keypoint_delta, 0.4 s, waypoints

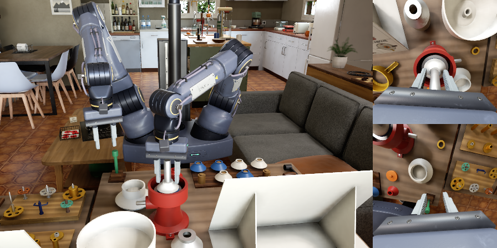R -256 411 893, 0 100 0, -92 0 -39, 40. L -51 459 762, 0 100 0, -100 0 10, 42. Base. Camera 614, 0 36 93, 100 0 0

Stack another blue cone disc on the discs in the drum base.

R500500500500500500500500500 L500478500 B500500500
